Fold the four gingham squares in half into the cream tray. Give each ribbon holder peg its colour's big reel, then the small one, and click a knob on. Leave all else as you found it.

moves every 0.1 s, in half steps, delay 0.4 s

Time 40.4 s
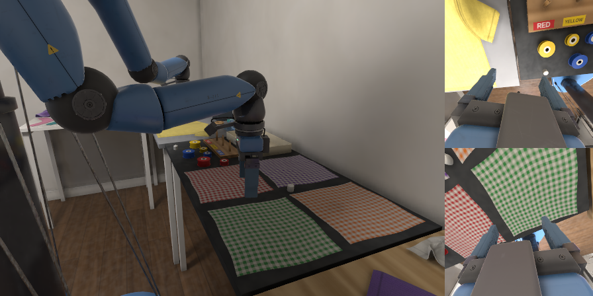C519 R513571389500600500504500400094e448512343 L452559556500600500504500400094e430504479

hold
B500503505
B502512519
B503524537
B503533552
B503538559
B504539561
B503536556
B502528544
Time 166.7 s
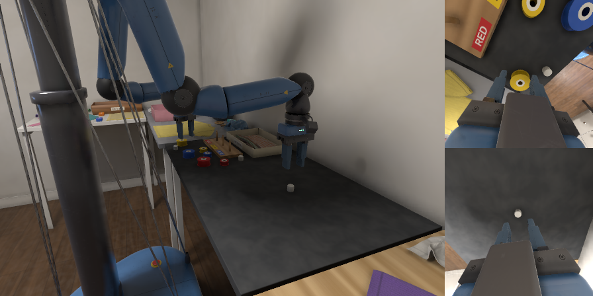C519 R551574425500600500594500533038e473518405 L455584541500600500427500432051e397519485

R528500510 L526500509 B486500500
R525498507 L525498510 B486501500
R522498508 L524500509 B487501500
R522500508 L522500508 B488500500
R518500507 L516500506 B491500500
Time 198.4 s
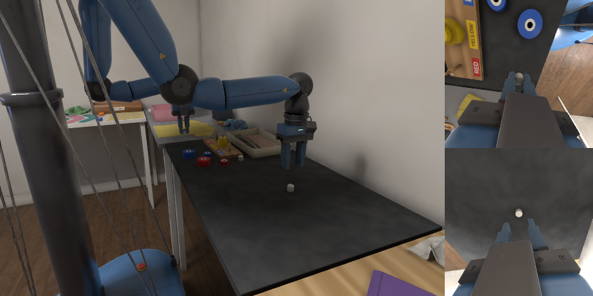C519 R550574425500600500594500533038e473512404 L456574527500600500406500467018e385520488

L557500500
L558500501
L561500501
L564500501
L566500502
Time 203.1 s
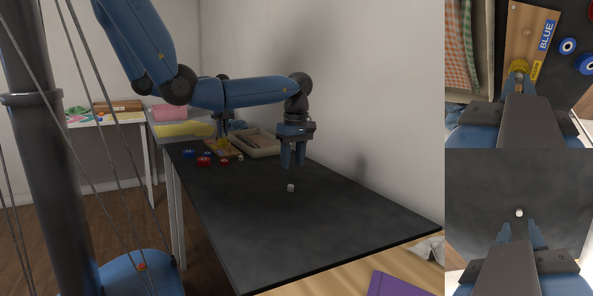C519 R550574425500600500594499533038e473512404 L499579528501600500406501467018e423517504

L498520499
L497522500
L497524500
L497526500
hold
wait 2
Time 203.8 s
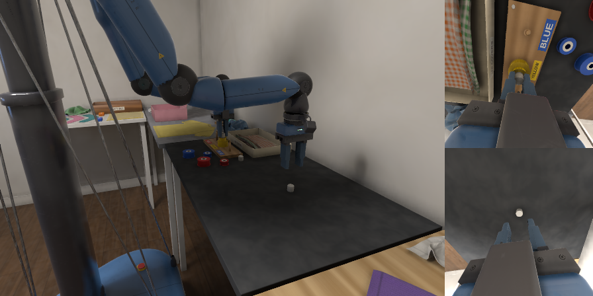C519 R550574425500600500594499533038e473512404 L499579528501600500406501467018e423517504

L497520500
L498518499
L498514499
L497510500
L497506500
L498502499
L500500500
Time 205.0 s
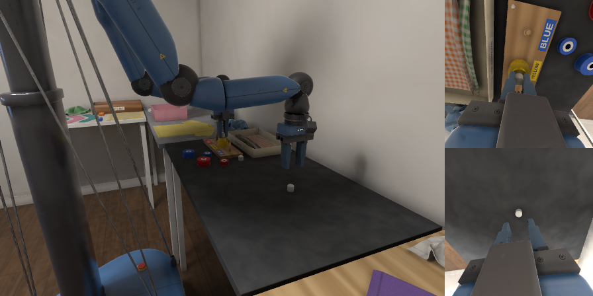C519 R550574425500600500594500533038e473512404 L499580528500600500406500467018e422518503

hold
hold
L500494500500500500521
hold
hold
L497496500
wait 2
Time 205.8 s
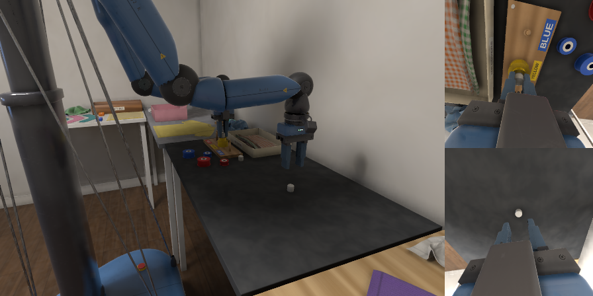C519 R550574425500600500594500533038e473512404 L499580528500600500406500467018e422518503

hold
hold
hold
L498490499
L498478499
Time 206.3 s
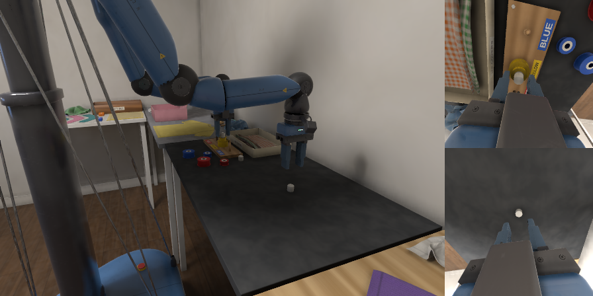C519 R550574425500600500594500533038e473512404 L499579528500600500406500467039e422518503

L498470496
L496468489
L490472471
L482480452500500500509
L476490441
L474498434500500500516
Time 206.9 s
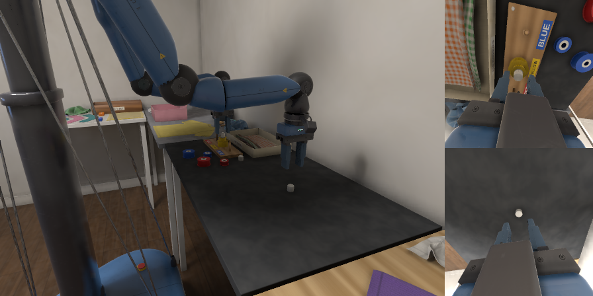C519 R550574425500600500594500533038e473512404 L498575528500600500406500467039e422518503

L470500426
L468502419500500500523
L469502418
L469502421499500502508
L471504425
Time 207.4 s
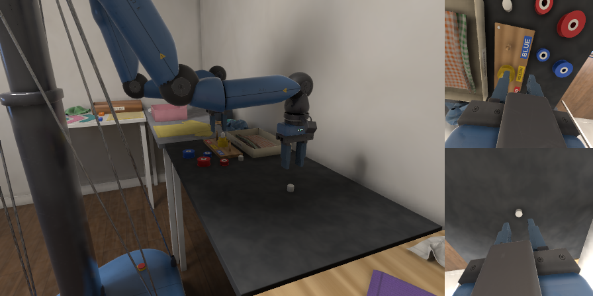C519 R550574425500600500594500533038e473512404 L493570514500600500406500467039e415520499

L474504434498500499505
L481506448498500499500
L485508462
L488518470
L491530477
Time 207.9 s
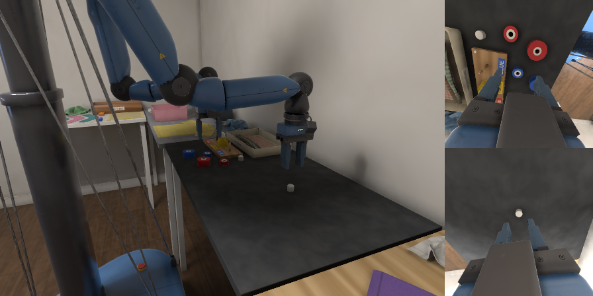C519 R550574425500600500594500533038e473512404 L484571492500600501406500467070e405521495

L493538484
L495540488
L496536492
L498526496
L500514500
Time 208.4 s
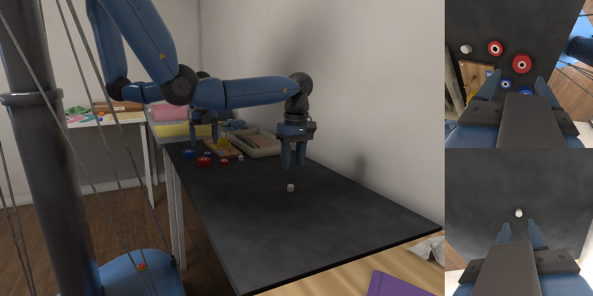C519 R550574425500600500594500533038e473512404 L480576482500600500406500467075e401521495

hold
hold
hold
hold
L500502500
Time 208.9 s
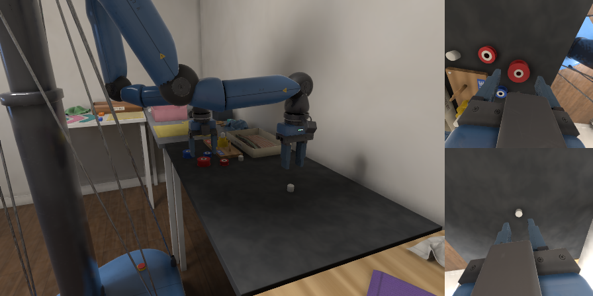C519 R550574425500600500594500533038e473512404 L479584480500600500406500467075e401521495

L500506500
L500512500
L500514500
L498516499
L500518500
L500518500
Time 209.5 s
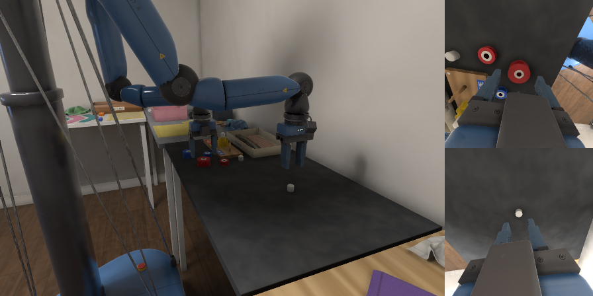C519 R550574425500600500594500533038e473512404 L480585480500600500406500467075e401521495

L500518500
L500518500
L500516500
L500512500
L500508500
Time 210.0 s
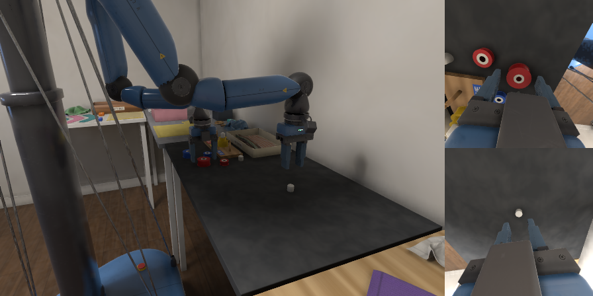C519 R550574425500600500594500533038e473512404 L480590480500600500406500467075e401521495

hold
hold
hold
L498500499500500500495
hold
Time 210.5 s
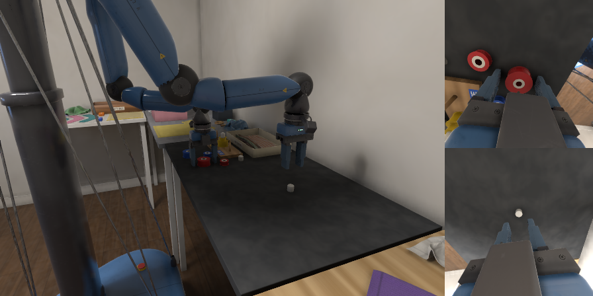C519 R550574425500600500594500533038e473512404 L480594480500600500406500467075e402521494

L500500500500500500495
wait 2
L500498500500500500495
hold
L500500500500500500495
hold
L500500500500500500495
hold
L499500502500500500495
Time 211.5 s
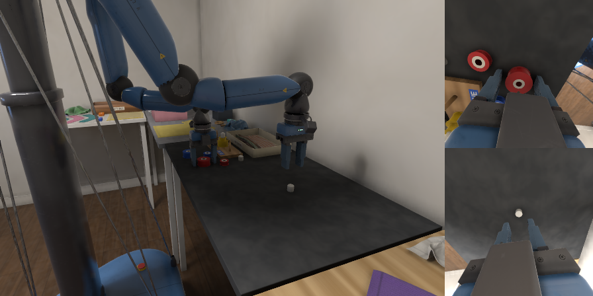C519 R550574425500600500594500533038e473512404 L480594480500600500406500467070e402521494

hold
L498498499500500500495
hold
L500500500500500500495
hold
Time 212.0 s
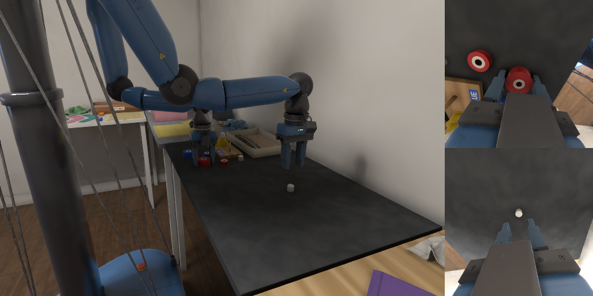C519 R550574425500600500594500533038e473512404 L480594480500600500406500467055e402521494

L500500500500500500495
L500498500500500500504
hold
hold
hold
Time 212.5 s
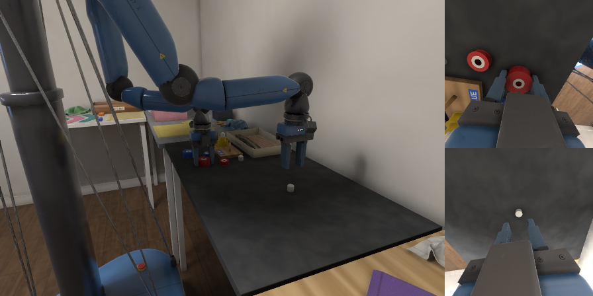C519 R550574425500600500594500533038e473512404 L480594480500600500406500467051e402521494

L500494500
L500486500
L499476502
L499470502
L500464503
L501458508
L502450517
L504444527
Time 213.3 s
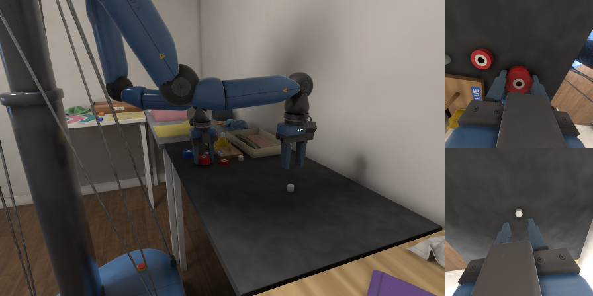C519 R550574425500600500594500533038e473512404 L480591480500600500406500467051e401521494

L506448536
L507460542
L508478548
L508494550
L510500557
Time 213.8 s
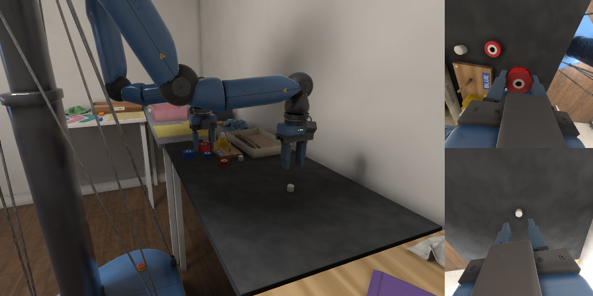C519 R550574425500600500594500533038e473512404 L480578484500600500406500467051e401521495

L511500566
L513498573
L512500577
L512500580
L514500581
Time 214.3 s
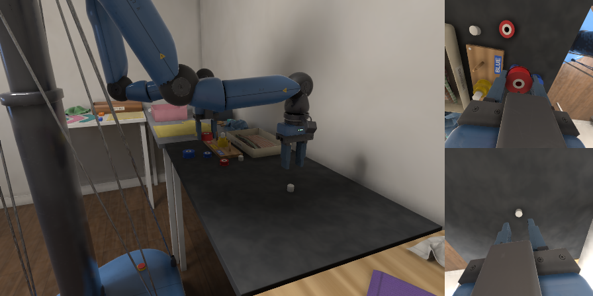C519 R550574425500600500594500533038e473512404 L483572498500600499406500467051e403521495

L515500580
L513498578
L512498574
L511500569
L510500560
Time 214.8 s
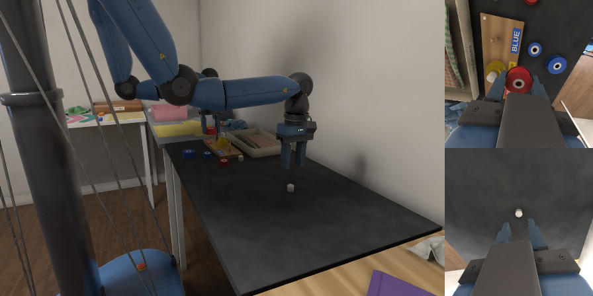C519 R550574425500600500594500533038e473512404 L486573519500600499406500467051e409521498

L508500553
L506504543
L506510533
L505510525
L502508517
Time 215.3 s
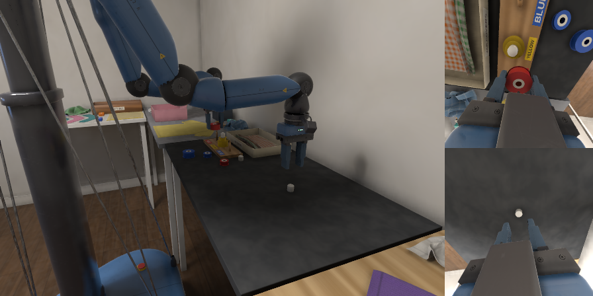C519 R550574425500600500594500533038e473512404 L490573539500600499406500467051e418519505

L501504508
hold
hold
hold
L500502500
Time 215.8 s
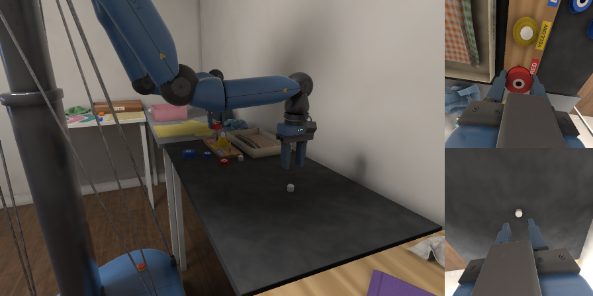C519 R550574425500600500594500533038e473512404 L491575548500600500406500467051e421517509

hold
L500504500
L500506500
L500508500
L500508500
L500508500
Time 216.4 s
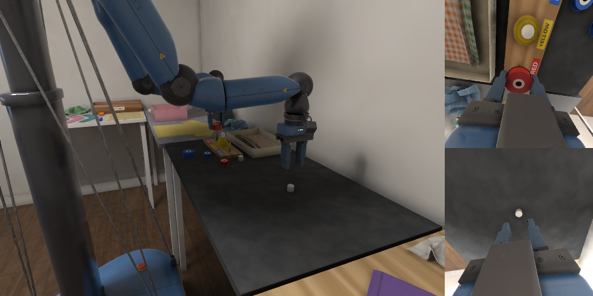C519 R550574425500600500594500533038e473512404 L491576548500600500406500467051e421517509

L500510500
L500510500
L498510499
L498512499
L500512500
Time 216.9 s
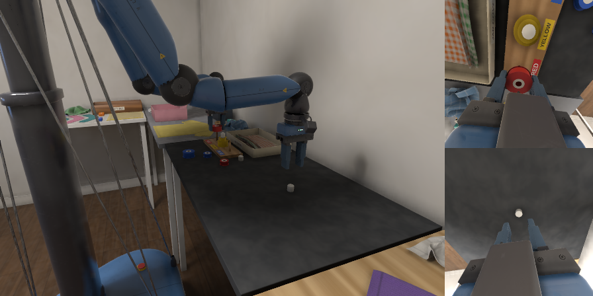C519 R550574425500600500594500533038e473512404 L491578548500600500406500467051e422517509

L500508500
L500504500
hold
L500500500
hold
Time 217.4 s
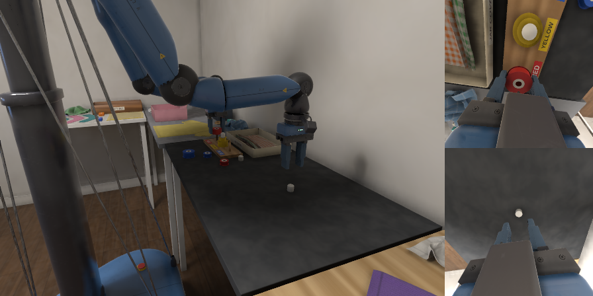C519 R550574425500600500594500533038e473512404 L491581548500600500406500467051e422517509

hold
L500502500
L500506500
L500510500
L500512500
L498514499
L498514499
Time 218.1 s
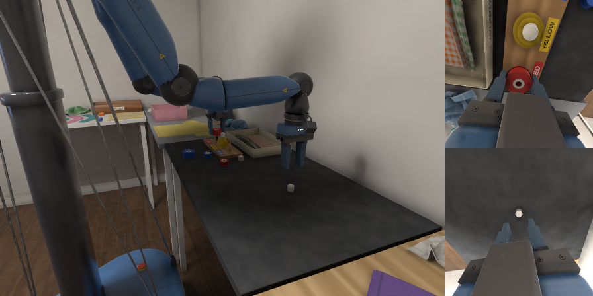C519 R550574425500600500594500533038e473512404 L491582548500600500406500467051e422517509

L500516500
L500516500
L500514500
L500512500
L498510499
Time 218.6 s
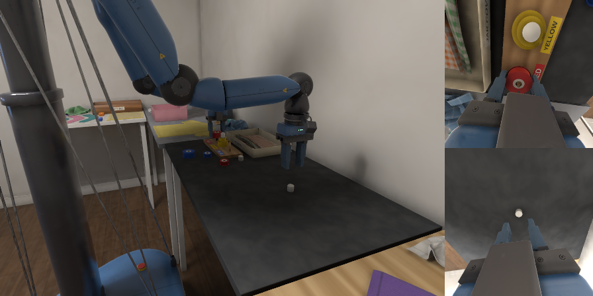C519 R550574425500600500594500533038e473512404 L491586548500600500406500467051e422517509

L500508500
hold
hold
hold
L497500500500500500517
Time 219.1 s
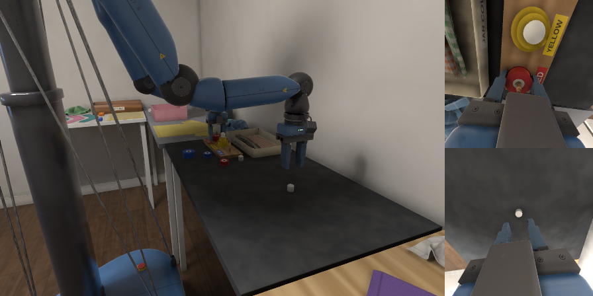C519 R550574425500600500594500533038e473512404 L491590548500600500406500467051e423517510

hold
hold
L500500500
hold
hold
hold
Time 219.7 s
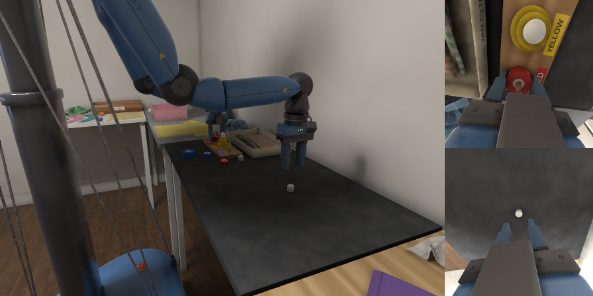C519 R550574425500600500594500533038e473512404 L491590548500600500406500467056e423517510

hold
L500486500
L500474500
L498464499
L498456499
L500452500
L501454498
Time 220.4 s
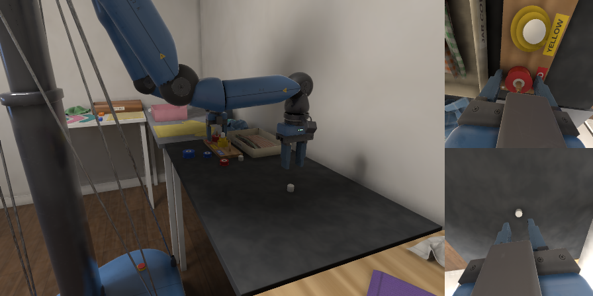C519 R550574425500600500594500533038e473512404 L491589548500600500406500467068e423517510

L501458493
L503462484
L505472465
L505484447500500500497
L506492435
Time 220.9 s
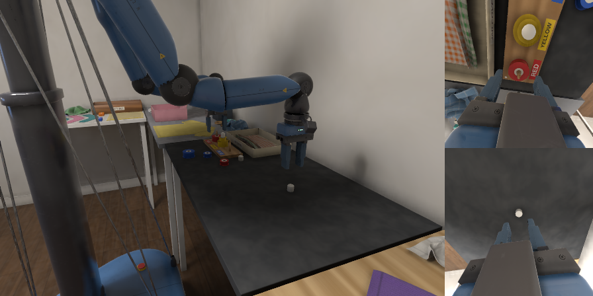C519 R550574425500600500594500533038e473512404 L491577548500600500406500467068e421517509

L510498428
L511500421
L510500415499500502496
L511502411
L511502408
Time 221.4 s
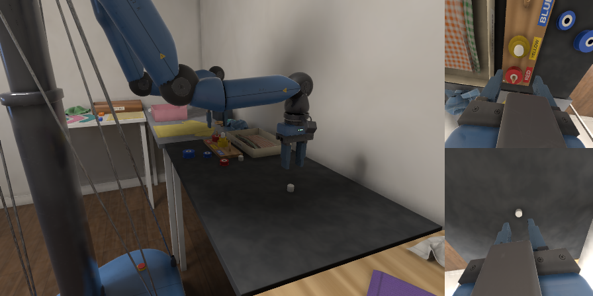C519 R550574425500600500594500533038e473512404 L493571537500600500406500467065e419518505

L511502408
L511502411498500499495
L509502417
L508502424
L510502434
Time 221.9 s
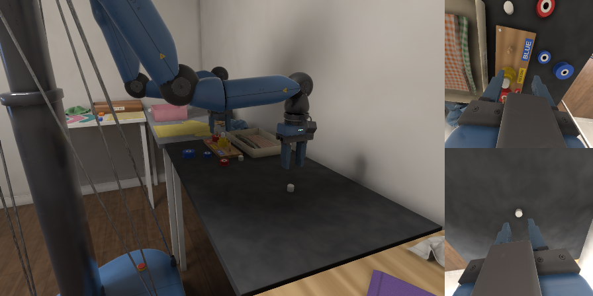C519 R550574425500600500594500533038e473512404 L496571513499600500406500467061e417519499

L507502444500500500497
L504506457
L505510468
L505520475
L501534480
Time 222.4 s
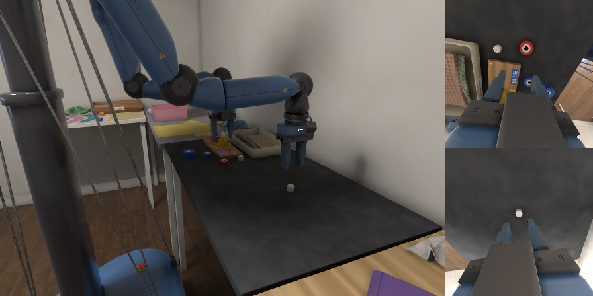C519 R550574425500600500594500533038e473512404 L498572491500600500406500467056e419519494

L500542484
L502544488
L502538494
L500526497
L498512499
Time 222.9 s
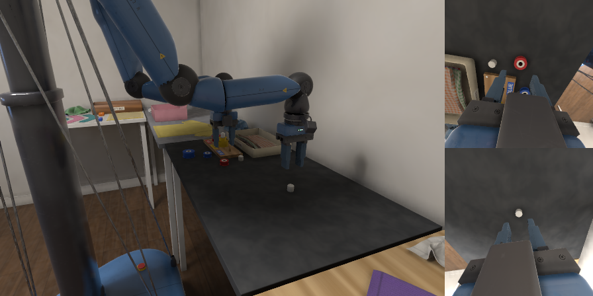C519 R550574425500600500594500533038e473512404 L499577482500600501406500467053e420519492

hold
hold
L500500500
hold
L500504500
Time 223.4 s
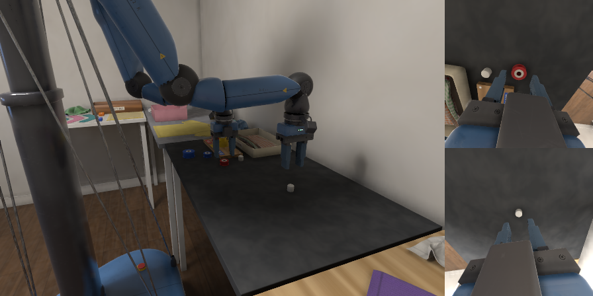C519 R550574425500600500594500533038e473512404 L500586480500600500406500467053e421518492

L500506500
L500512500
L500516500
L499516502
L499516502
L500518500
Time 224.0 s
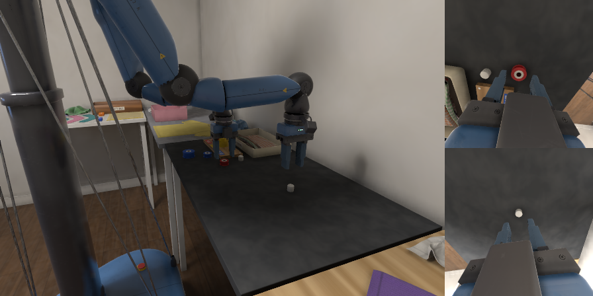C519 R550574425500600500594500533038e473512404 L500587480500600500406500467053e421518492

L500516500
L500512500
L500508500
L500504500
hold
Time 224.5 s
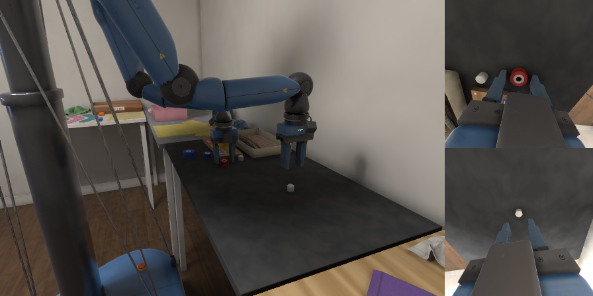C519 R550574425500600500594500533038e473512404 L500592480500600500406500467053e422518492

hold
L498500499500500500495
hold
L500498500500500500495
hold
L500500500498500499495
L500500500
L499500502500500500495
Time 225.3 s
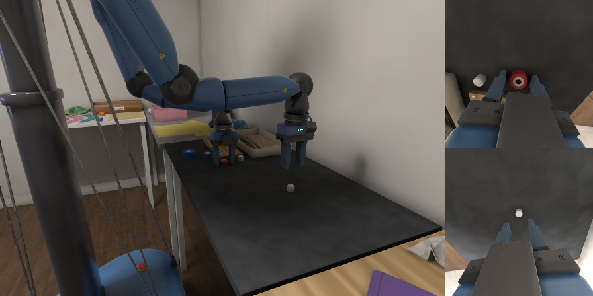C519 R550574425500600500594500533038e473512404 L499594480500600500406500467053e422518491

hold
hold
L500498500500500500495
hold
L500500500500500500495
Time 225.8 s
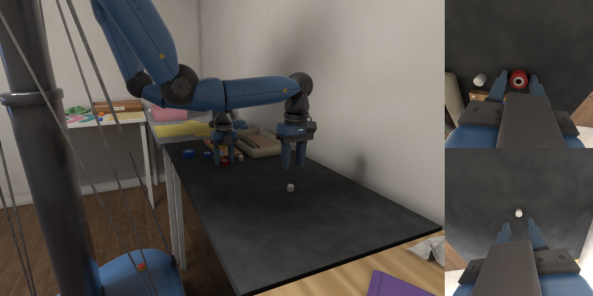C519 R550574425500600500594500533038e473512404 L499594480500600500406500467047e422518492

hold
L500500500500500500495
hold
L500500500500500500495
hold
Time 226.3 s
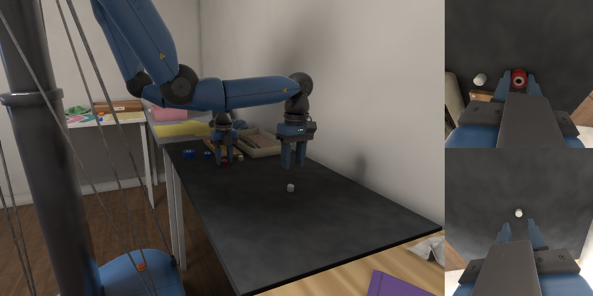C519 R550574425500600500594500533038e473512404 L499594480500600500406500467035e422518492

L500500500500500500504
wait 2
L500494500
L500486500
L500476500
L499470502
L497464503
L496458507
L497450516
